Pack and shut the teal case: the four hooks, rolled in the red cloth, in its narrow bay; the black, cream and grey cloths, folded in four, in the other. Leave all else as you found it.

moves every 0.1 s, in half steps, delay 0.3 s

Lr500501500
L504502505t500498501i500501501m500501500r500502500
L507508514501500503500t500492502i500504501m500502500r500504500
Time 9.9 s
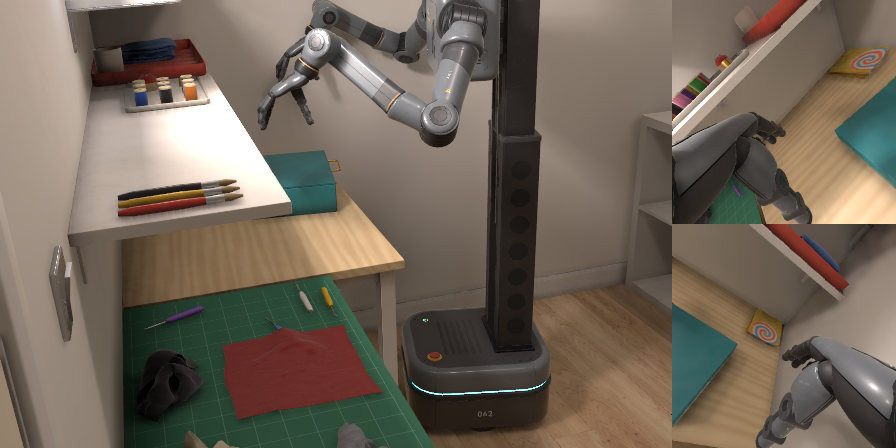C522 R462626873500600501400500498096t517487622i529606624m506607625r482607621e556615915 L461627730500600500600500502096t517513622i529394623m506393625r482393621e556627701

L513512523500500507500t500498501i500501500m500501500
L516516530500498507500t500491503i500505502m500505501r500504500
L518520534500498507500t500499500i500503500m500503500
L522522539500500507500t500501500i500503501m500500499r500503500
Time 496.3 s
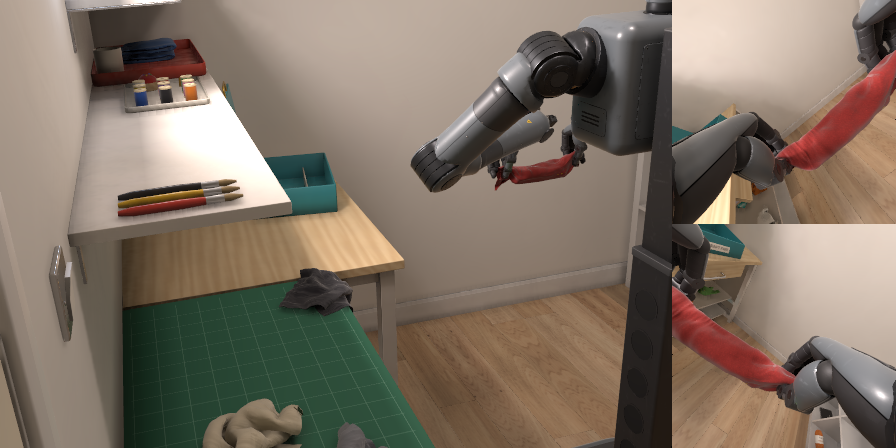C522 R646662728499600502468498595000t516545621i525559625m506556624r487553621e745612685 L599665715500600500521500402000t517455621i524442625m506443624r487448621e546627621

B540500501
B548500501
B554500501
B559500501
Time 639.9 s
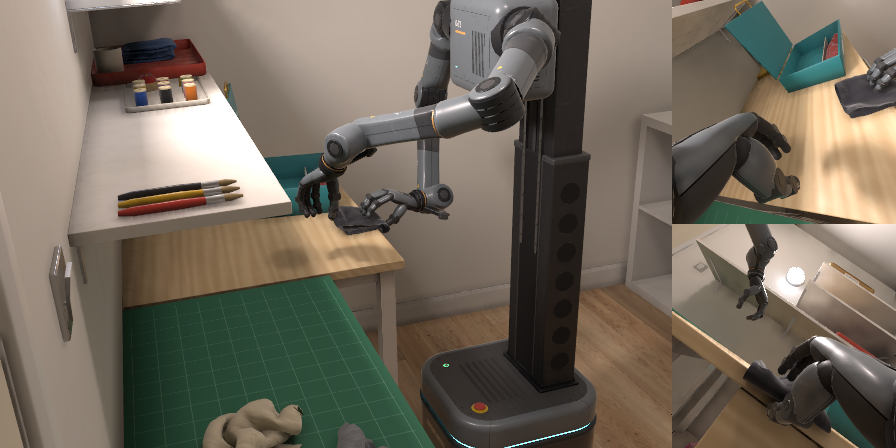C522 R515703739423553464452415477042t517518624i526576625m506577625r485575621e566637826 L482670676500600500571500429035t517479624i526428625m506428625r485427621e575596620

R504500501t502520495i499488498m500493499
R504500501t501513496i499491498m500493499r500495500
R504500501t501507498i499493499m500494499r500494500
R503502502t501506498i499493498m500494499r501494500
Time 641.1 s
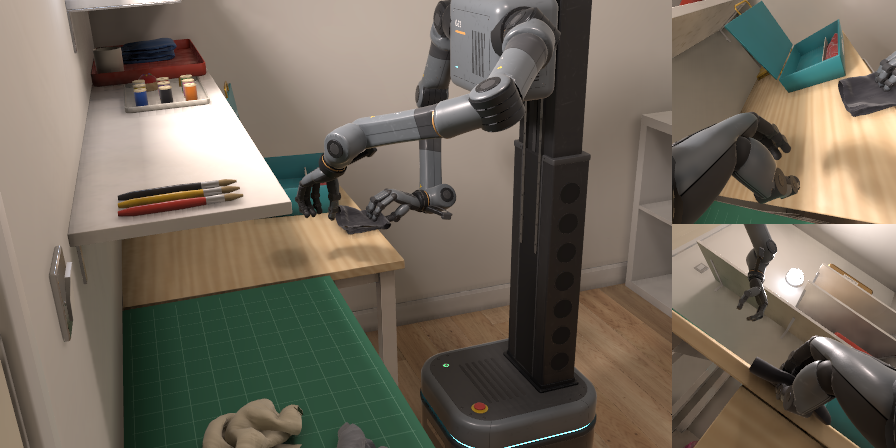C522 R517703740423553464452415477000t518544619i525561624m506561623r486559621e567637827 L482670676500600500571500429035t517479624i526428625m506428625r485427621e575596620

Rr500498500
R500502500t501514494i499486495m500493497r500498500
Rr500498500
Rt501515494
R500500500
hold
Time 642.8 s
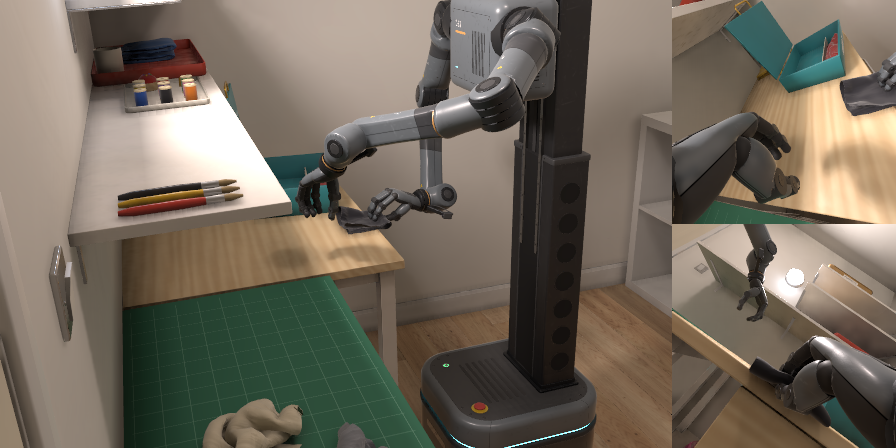C522 R518703741423553464452415477000t518544621i525560625m506560624r487555622e567637827 L482670676500600500571500429035t517479624i526428625m506428625r485427621e575596620

R497472498503500492500
R495468497504500491500
R494466498504502491500
R494462498504502491500
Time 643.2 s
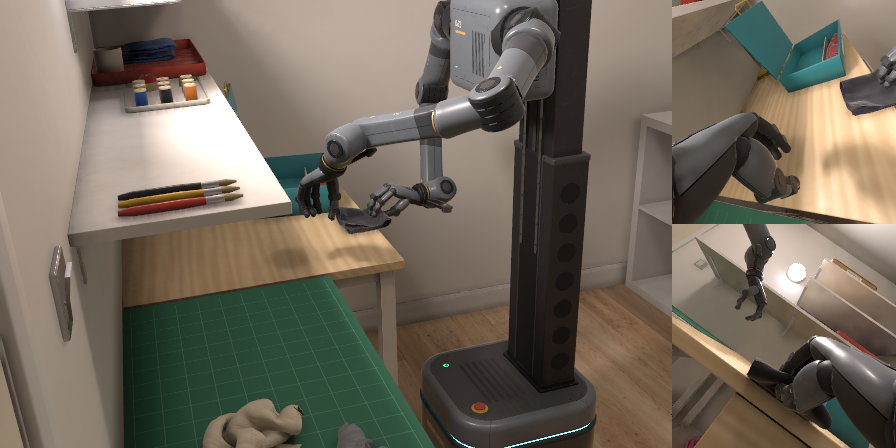C522 R517699740426557465448418476000t518544621i525560625m506560625r487554621e567635830 L482670676500600500571500429035t517479624i526428625m506428625r485427621e575596620

R494462498504502491500
R491462499506502492500e493480522
R491460499506500492500
R488458499504500491500
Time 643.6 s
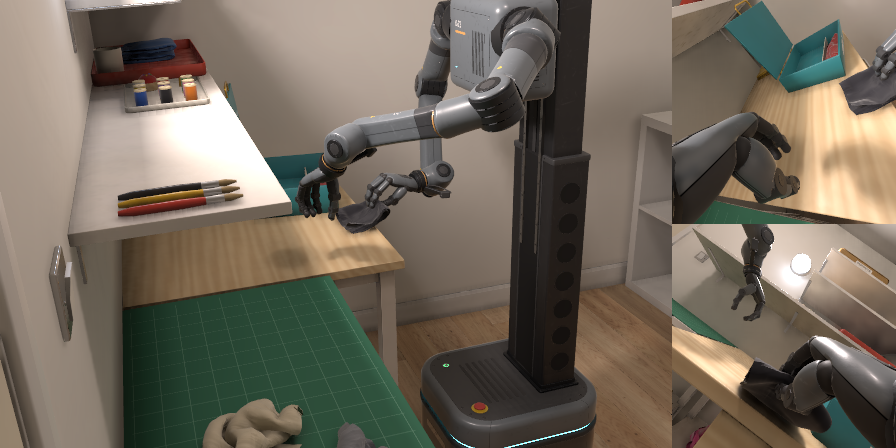C522 R516691740430564468442423474000t518544621i525560625m506559625r487553621e567631836 L482670676500600500571500429035t517479624i526428625m506428625r485427621e575596620

R486454500505502489500
R483450501505502489500
R477444502503502488500
R476444501506500487500
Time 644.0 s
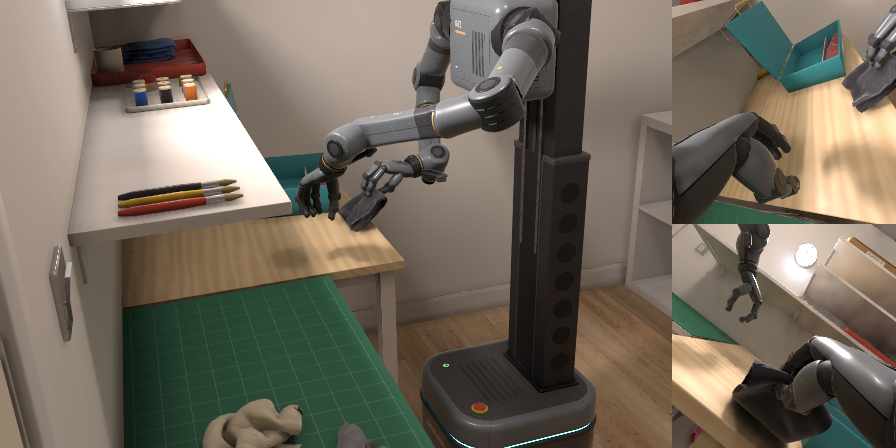C522 R514682740435570471436428471000t518544621i525560625m506559625r487553621e566627840 L482670676500600500571500429035t517479624i526428625m506428625r485427621e575596620

R473444501506500487500
R470444502505502489500
R467446502505502489500e479478510
R467452502505502489500e473478508
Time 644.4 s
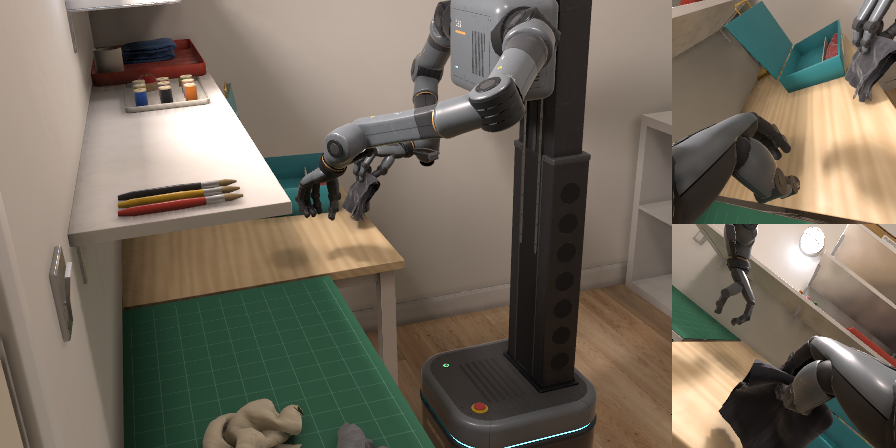C522 R509670740442577474430436468000t518544621i525560625m506559625r487553621e565621845 L482670676500600500571500429035t517479624i526428625m506428625r485427621e575596620

R469460503504502491500m500492496
R471468504504500493500
R468474508504502493500
R468480512502504494500
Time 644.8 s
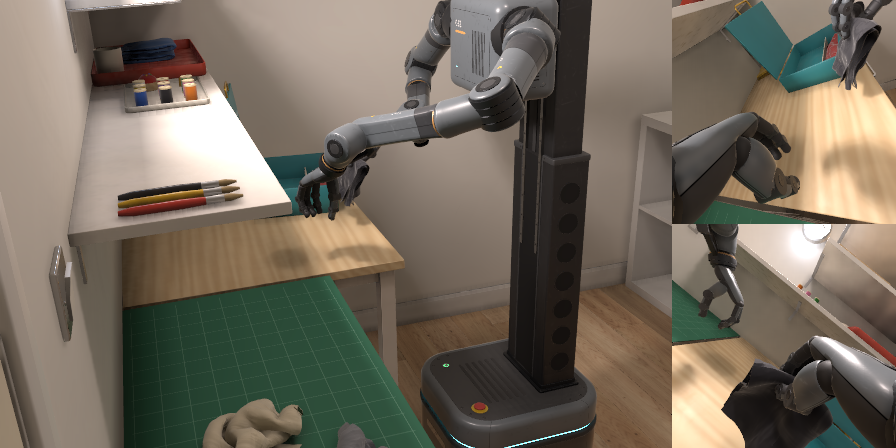C522 R503659741448583478424444467000t518544621i525559625m506559625r487553621e561616847 L482670676500600500571500429035t517479624i526428625m506428625r485427621e575596620

R465482520502504494500m500492497
R462484528503504495500
R459484535502504497500t502517492
R459486543501502496500e490448522
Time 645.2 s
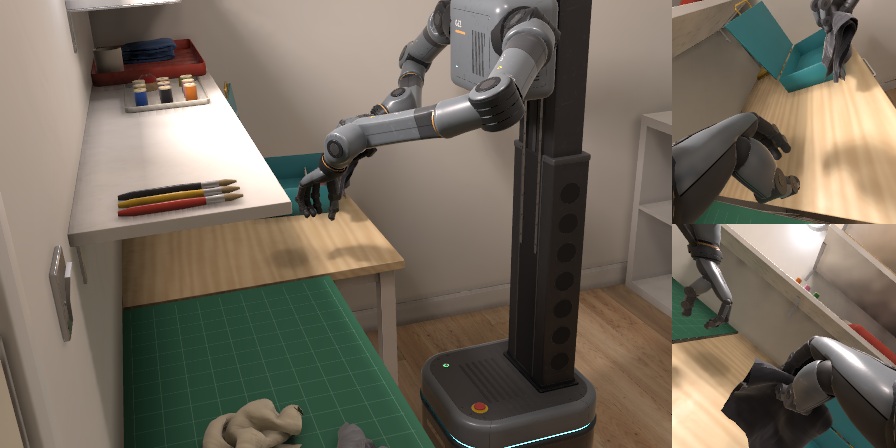C522 R496654743453586480421449467000t518544621i525559625m506559624r487553621e557613848 L482670676500600500571500429035t517479624i526428625m506428625r485427621e575596620

R458488549501502496500e492440523
R457488553501504498500e497440522
R457490558502504497500
R457490558i499484494
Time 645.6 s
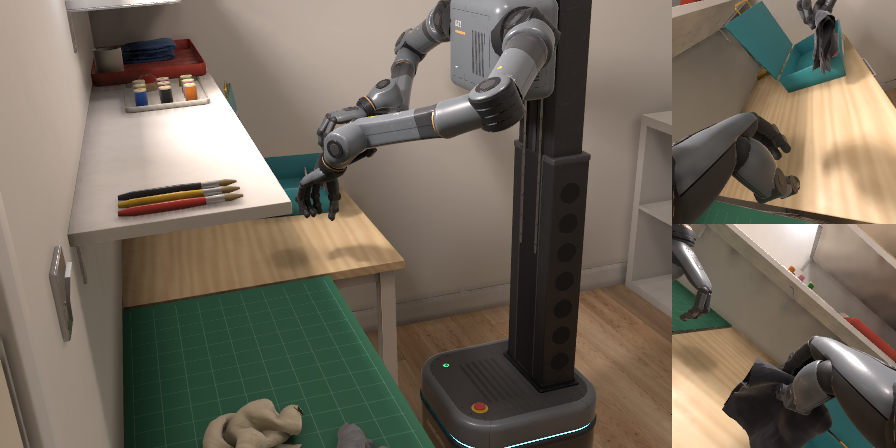C522 R487651751456588482418452468000t518543621i525559625m506559625r487553621e554604852 L482670676500600500571500429035t517479624i526428625m506428625r485427621e575596620

R458490559501502498500
R459492561502504497500
R461494558502504497500
R463496555r500499500
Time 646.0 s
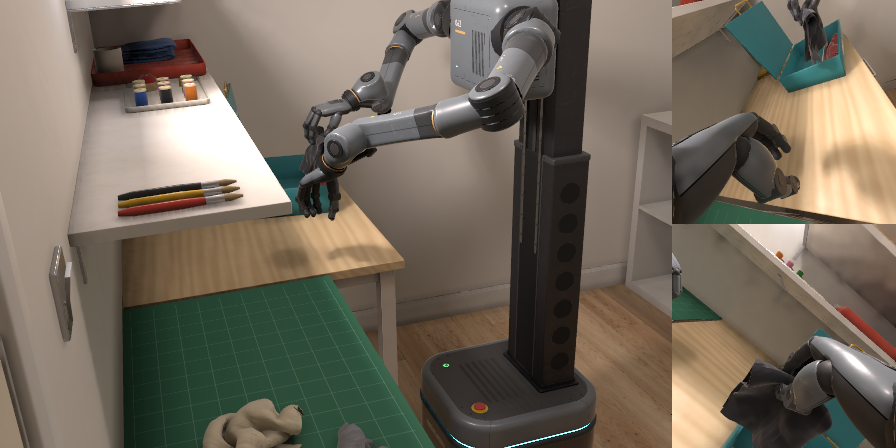C522 R477649764458589484417455469000t518543621i525559625m506559625r487553621e554591857 L482670676500600500571500429035t517479624i526428625m506428625r485427621e575596620

R465498556501502498500
R465500556501504496500e499460502
R465504559501506496500e501470503
R466508562502504497500e503482499
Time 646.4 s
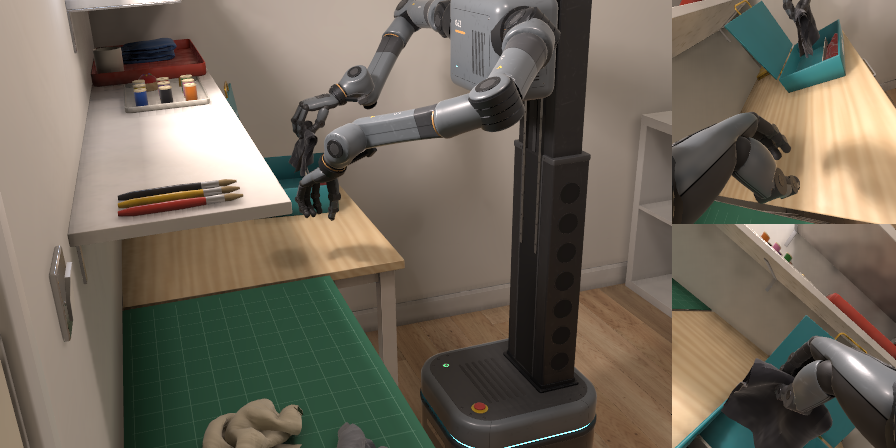C522 R469648776459590486415457470000t518543621i525559625m506559625r487553621e556580858 L482670676500600500571500429035t517479624i526428625m506428625r485427621e575596620

R467512564502504497500
R467516567499506497500
R467516567499504497500
R468518565502504497500t502518492
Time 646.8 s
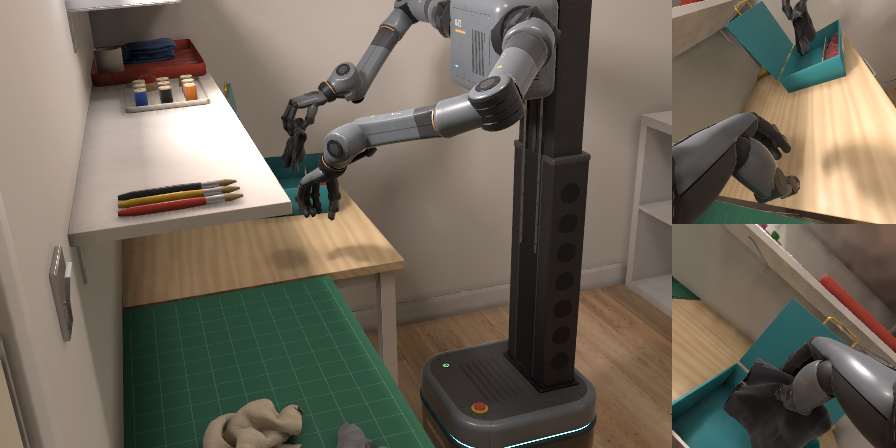C522 R461650790462592488412461472000t518543621i525559625m506559625r487553621e556573859 L482670676500600500571500429035t517479624i526428625m506428625r485427621e575596620

R469518564502504497500
R472518560501504498500
R477518557501504498500
R481516550502504497500
